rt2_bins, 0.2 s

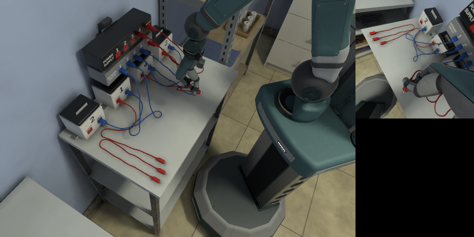R 307 -198 179, -51 28 -81, 71 -39 -58, 0, tips 45 52 114, 21 46 121, 6 40 64. Base. Camera 575 335 841, -20 -53 -82, -96 29 5

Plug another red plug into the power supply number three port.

0 130 122 145 125 128 202 255 128 128 128 128 128 128 128 128 128 128 128 128
